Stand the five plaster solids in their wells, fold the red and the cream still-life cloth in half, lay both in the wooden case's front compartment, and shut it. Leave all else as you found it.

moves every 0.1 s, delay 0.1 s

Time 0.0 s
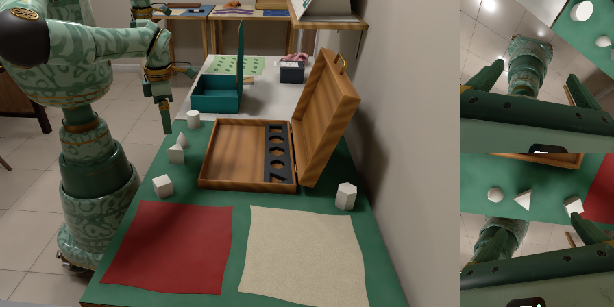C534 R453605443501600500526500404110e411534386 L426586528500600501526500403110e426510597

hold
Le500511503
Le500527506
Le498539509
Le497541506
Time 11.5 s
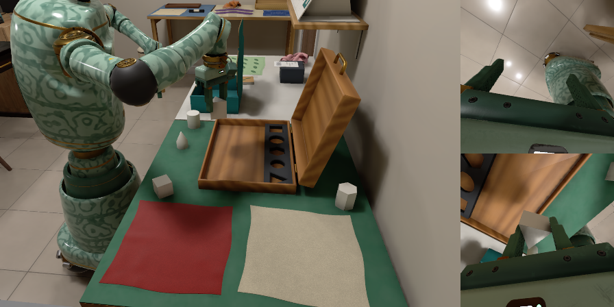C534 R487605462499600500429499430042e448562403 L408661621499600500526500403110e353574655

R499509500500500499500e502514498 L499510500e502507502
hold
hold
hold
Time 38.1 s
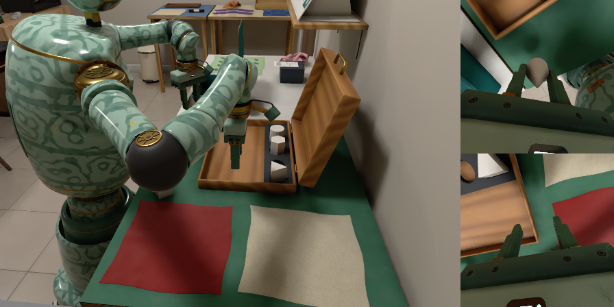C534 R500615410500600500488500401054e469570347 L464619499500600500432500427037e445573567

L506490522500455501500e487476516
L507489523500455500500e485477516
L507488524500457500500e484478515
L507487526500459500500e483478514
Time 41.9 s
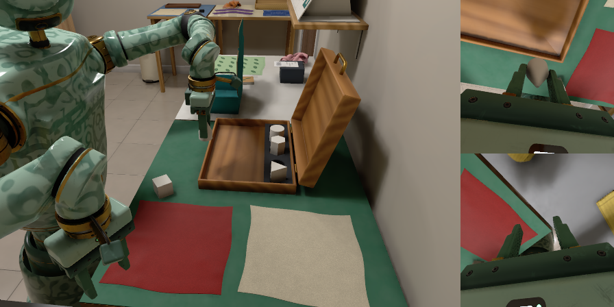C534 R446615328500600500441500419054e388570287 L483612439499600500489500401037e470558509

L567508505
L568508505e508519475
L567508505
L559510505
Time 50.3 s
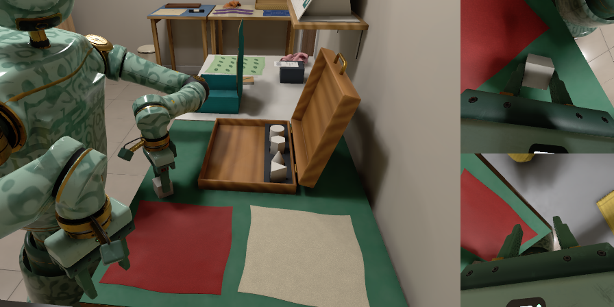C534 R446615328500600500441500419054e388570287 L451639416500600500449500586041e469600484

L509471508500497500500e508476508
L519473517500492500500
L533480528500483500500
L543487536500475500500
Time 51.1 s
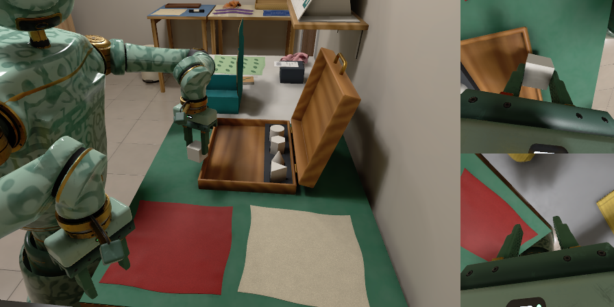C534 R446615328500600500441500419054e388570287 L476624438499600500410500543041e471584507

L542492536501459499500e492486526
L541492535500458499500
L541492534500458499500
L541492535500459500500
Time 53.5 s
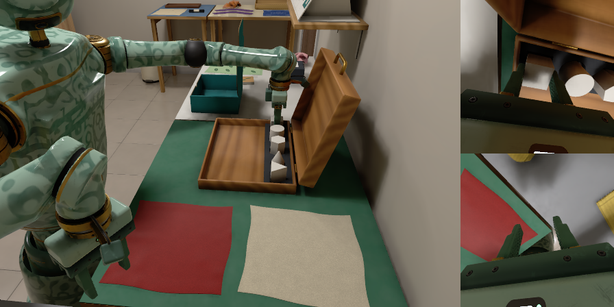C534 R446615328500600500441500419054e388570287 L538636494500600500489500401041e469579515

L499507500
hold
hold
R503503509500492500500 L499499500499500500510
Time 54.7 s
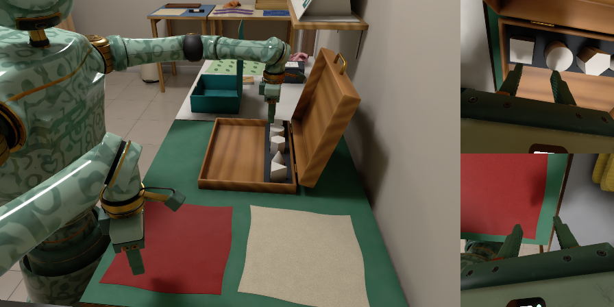C534 R453624345500600500530500405054e407574291 L530627484501600500478500402049e467575519

R507509509500457500500 L456504448500526501500
R506509505500457500500 L455504447500529501500
R506510502500458500503 L455504448499531501500
R508517496501460500500 L455505448499533501500
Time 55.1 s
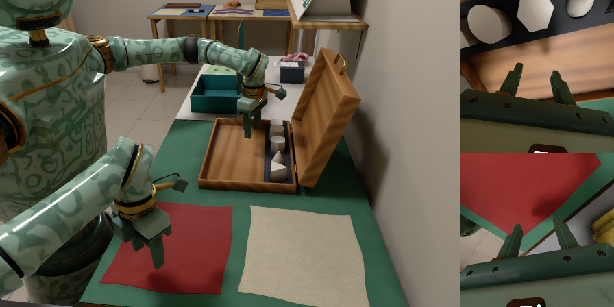C534 R457629348500600500581500441055e412578293 L512628463501600501443501418049e467577519

R510523492501464500500 L455505447500534501500
R507525492500475499500 L456505446500535501500
R504522495500486499500 L458505445500535501503
R501513497 L459506445499533501500
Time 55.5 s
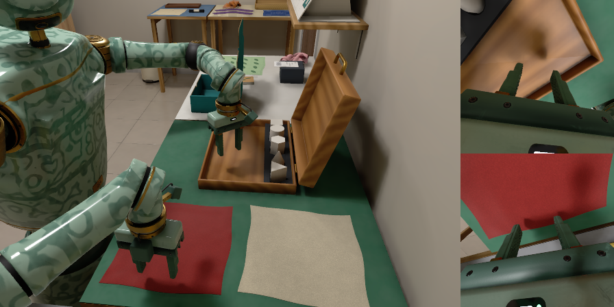C534 R460638346500600500598500482057e412584293 L494630440501600501411501455049e470580510

L461506444499530501505e507513454
L462506444499527500500e504513450
L463506445500525500500e500511448
L467507449500520500500e497510450
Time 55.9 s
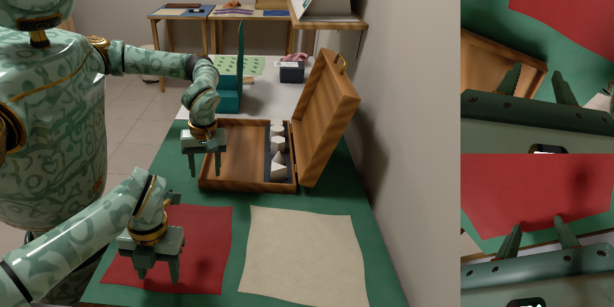C534 R460640345500600500599500484057e411585293 L478633416500600500400500497054e473584491

Re501497500 L471509456499514500500
R500500501 L481514470499508500500
L490516484499504500500
L496512494
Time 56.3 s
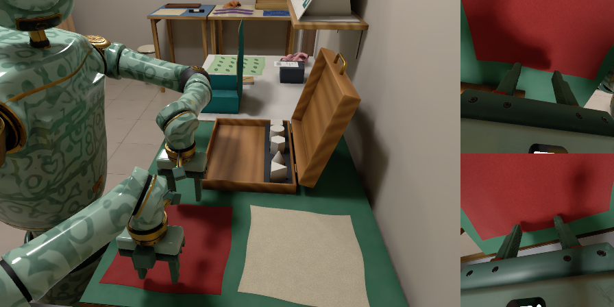C534 R460640345500600500599500484057e411584293 L468638400500600501401500516054e472588472

hold
hold
hold
hold
R499505500500499500500 L499505502
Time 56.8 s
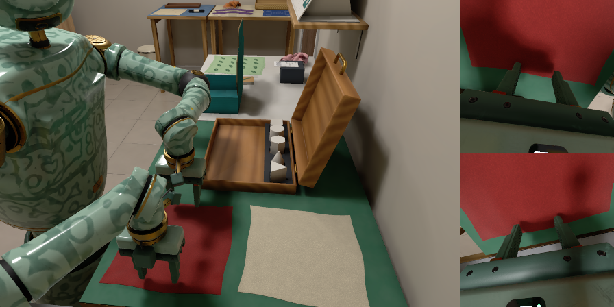C534 R460640345500600500599500484057e411584293 L468640399500600500401500516054e471591471

R499510500 L497510502500499500500
R498512500 L497512502
R498510500500499500500 L498510502
R499506500 L498506501500499500500
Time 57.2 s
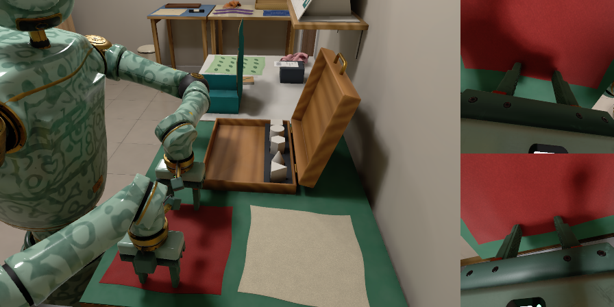C534 R460644345500600500599500485057e411586293 L467644400500600500401500515054e470593472

R499504500500500500497
R499504500500500500496 L500501500
hold
hold
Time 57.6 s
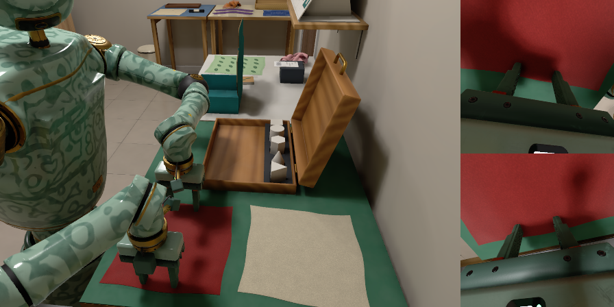C534 R460644345500600500599500485054e411586293 L467645400500600500401500514054e470594472

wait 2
R500503500 L500502500
R500503500500500500503
L500503500
R499502500
hold
R499502500500500500497
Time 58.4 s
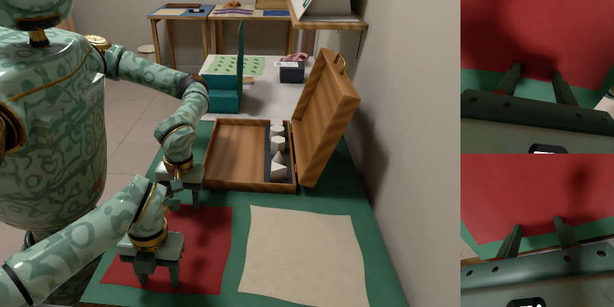C534 R460644345500600500599500485056e411586294 L467645400500600500401500515054e470594472

hold
hold
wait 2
R500502500500500501500 L500503500500500500500
R500502500500500501495 L500503500500500500494
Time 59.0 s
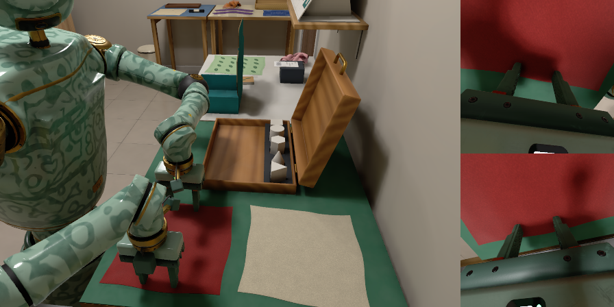C534 R460644345500600500599500485053e411586293 L467645400500600500401500515054e470594472

R500502500500499501500
R499503500500499501490 L500503500500499500490
R499503500500499500490 L500503500500499500490
R498502500500499500492 L500503501500499500490
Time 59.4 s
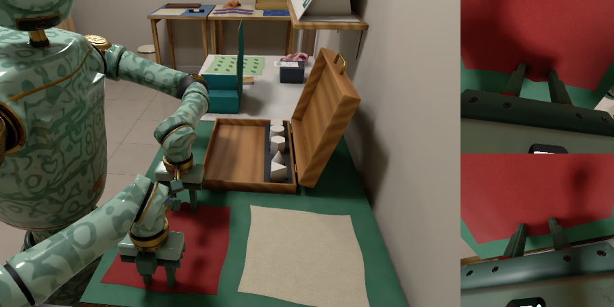C534 R460644345500600500599500486039e411586294 L467645400501600500401501514040e470594472

hold
R499503500500499501490 L500503500500499500492
R499502500500499501490
R500502500500499501492 L500503500500499500490
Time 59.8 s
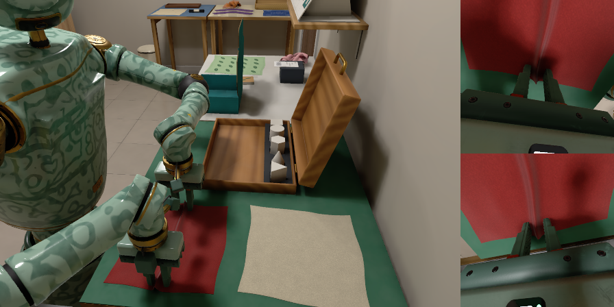C534 R460644345500600500599500487022e411586294 L467645400501600500401501513023e470594472

L500503500500499500490
R499502500500499500490 L500503501500499500494
R499502500501499500493 L500503501500499500500
R499502500501499501494 L500503501500499500495
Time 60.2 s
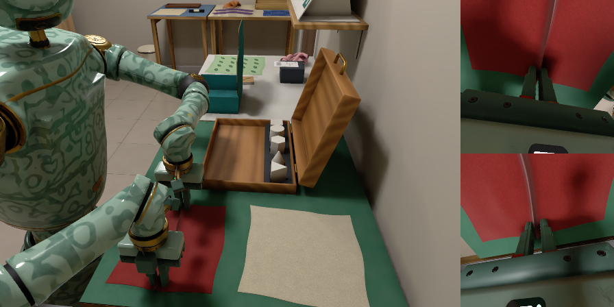C534 R460644345500600500599500489006e411586294 L467645400501600500401501512007e470594472

hold
R500503500500499500495 L500503500500499500500
hold
hold
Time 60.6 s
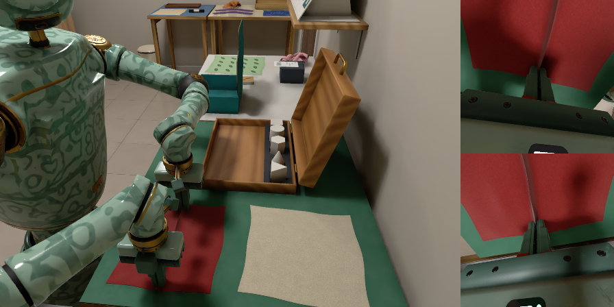C534 R460644345499600500599501490002e411586293 L467645400501600500401501511002e470594472

R497491500 L496491501
R493479500 L492479502
R490467501 L489467502501499501500
R489461501499499500500 L487462502501499501500
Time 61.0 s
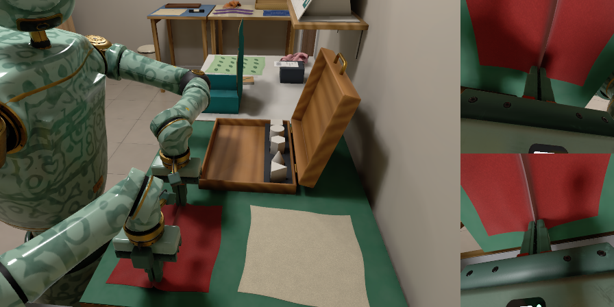C534 R458639345500600501599500490002e410584293 L465640400501600499401501510002e471591472

R489460501499499500500 L487460502
R489460501 L487460502e503469498
R488459501 L487459502500499501500e501469498
R489460500 L487461502e500468498
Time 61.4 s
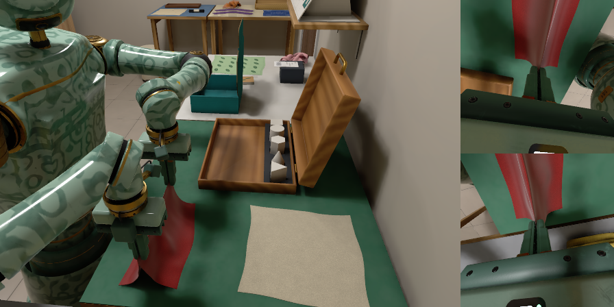C534 R453622346501600500600499491002e408577291 L459623401500600500400500510002e473577471

R491467500500499501500 L489467501e499471498
R493476501 L492477501e499479498
R496487500 L496487501e499489499
R498495500
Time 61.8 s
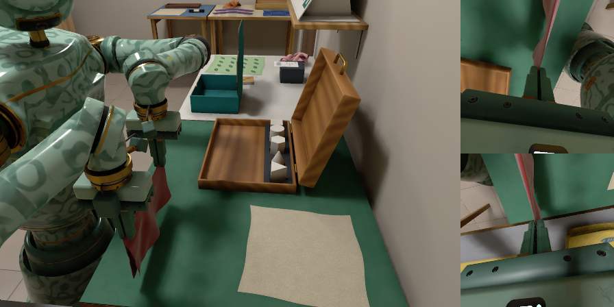C534 R450610346500600501600500492002e407571291 L456610401500600500400500509002e473565471

hold
hold
hold
R509509499 L509509499
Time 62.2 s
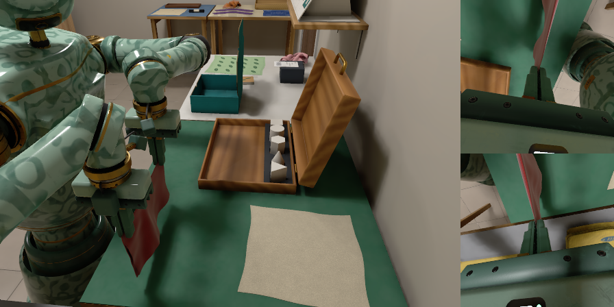C534 R450609346500600501600500492002e407570291 L455610401500600500400500509002e473564471

R519520498 L519519498
R525527497 L526527498
R526528497 L527529498500499499500
R526529497 L527530497
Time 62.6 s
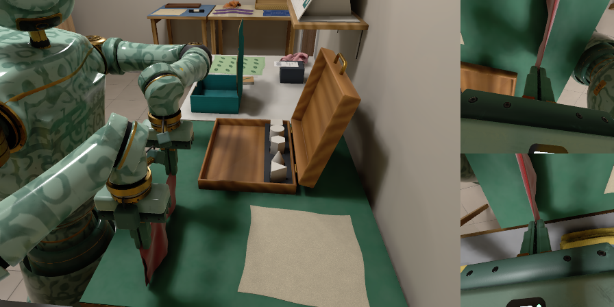C534 R458618345499600500600501492002e411574292 L464618400499600500400499509002e473571471

R526530497 L527530497e498530499
R526531498 L527531497
R526531498 L526532498
R526530497 L526531497
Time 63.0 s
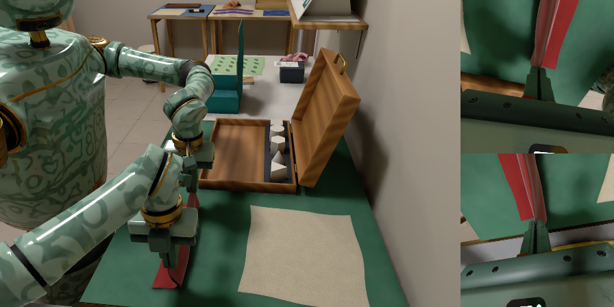C534 R469630344499600500600501492002e417581295 L475631399499600500400499508002e472582471

R526529497 L527528497
R526521497 L527521497
R524512498 L525513497
R515505499 L515505498
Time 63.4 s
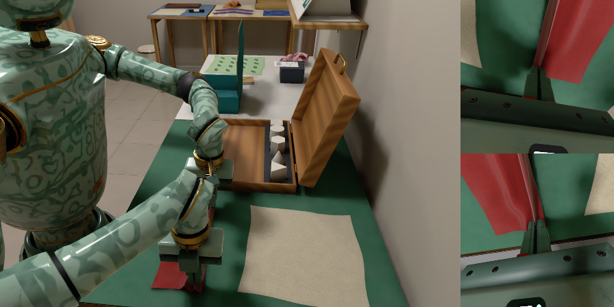C534 R479640343499600500600501492002e422588299 L485641398499600500400499508002e470591468

L506501500
hold
hold
hold
R499501500500500500528 L499500500500500500528
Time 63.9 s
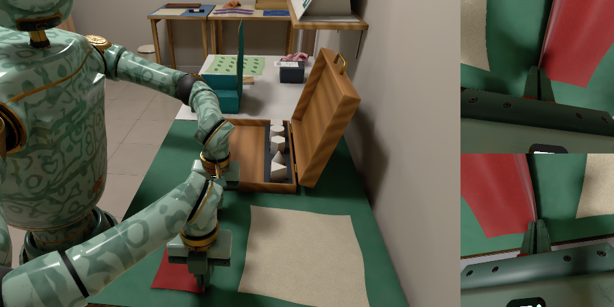C534 R483641343500600500600500492002e425589301 L489642398500600500400500508002e470592467

hold
hold
L500499500
R500494500 L500494500
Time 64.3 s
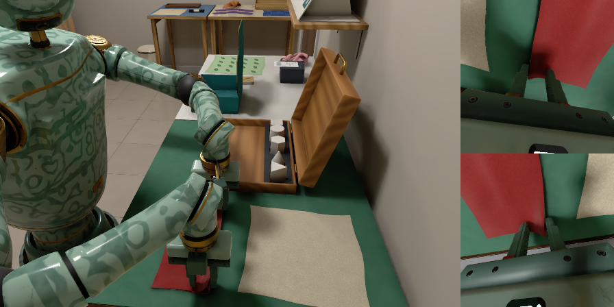C534 R483642343500600500600500492030e425589301 L489643398500600500400500508030e470592467

R500484500 L500483500
R499473501 L501473503
R495466502 L503467509500500500503
R487465501 L509467519500499500513
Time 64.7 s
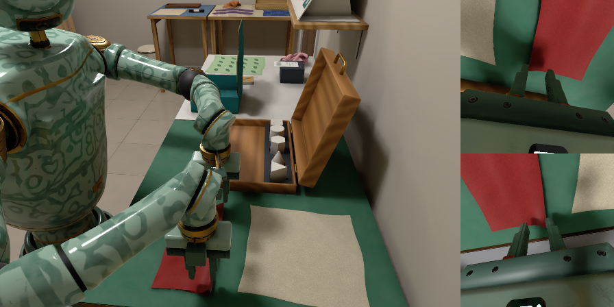C534 R482634343500600500600500492030e425586301 L489635398500600500400500508033e471588468

R472467497 L517471534500497500500
R458471490 L523476545500496500509e507488538
R449478481 L524478548500496500500e504490538
R447484475 L521481542501496500504e502490532
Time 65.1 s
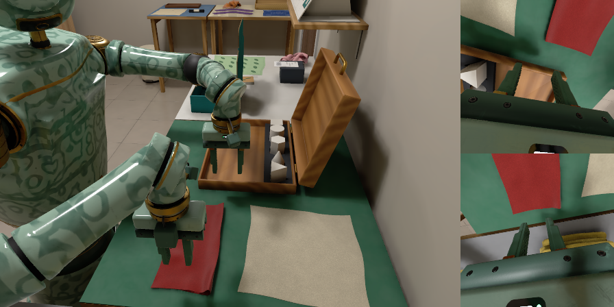C534 R469621340501600500600499492030e418578295 L497623413500600499400500504052e474580479

R450488474 L516486531
R458490477 L510492520
R469493483 L505496510
R479495489 L501499504500499500500
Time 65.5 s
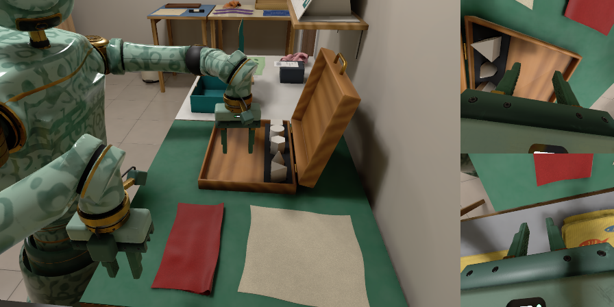C534 R450616330501600500600499492030e395573288 L502618425500600500400500501056e474577490

R489498495
hold
hold
hold
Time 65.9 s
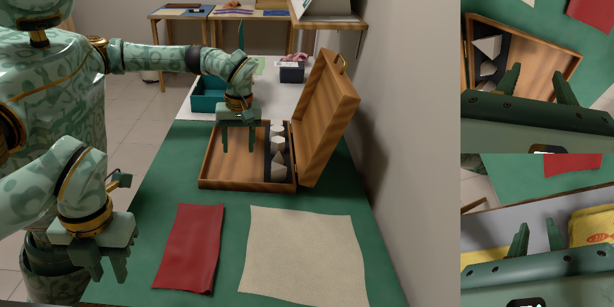C534 R447615328500600500600500492030e389571287 L503618426500600500400500500056e474577491

hold
hold
R499500499
hold
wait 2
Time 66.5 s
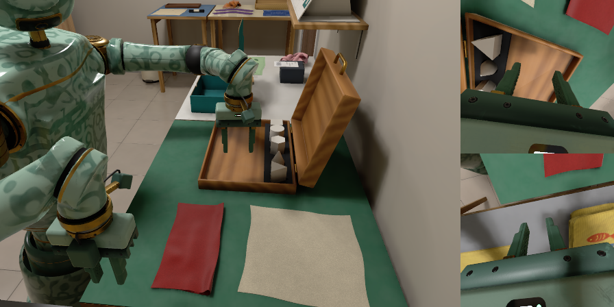C534 R446615328500600500600500492030e388571287 L503618425500600500400500500056e474577491

B500500499
B503500496
B507500493
B511500489
B514500485
